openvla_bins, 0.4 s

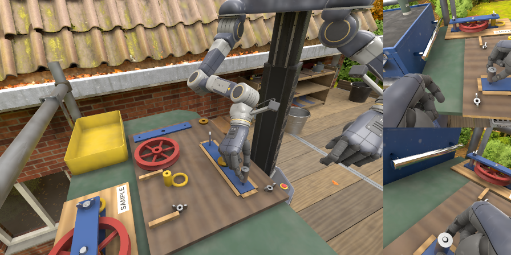R 152 133 524, 29 94 18, -74 34 -58, 7, tips 14 32 124, 16 62 126, 6 45 63, -10 43 56, -22 42 51. L 338 69 453, -26 63 73, 67 -42 61, 36, tips 15 -12 112, 15 -82 113, 6 -44 74, -10 -40 66, -21 -39 60. Base. Camera 1266, -5 -85 -52

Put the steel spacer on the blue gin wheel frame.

129 140 135 128 128 128 0 129 127 128 128 128 128 128 128 128 128 128 128 128 128 128 128 128 128 128 128 128 95 128 128 128 128 128 128 128 128 128 128 128 128 128 128 128 128 128 128
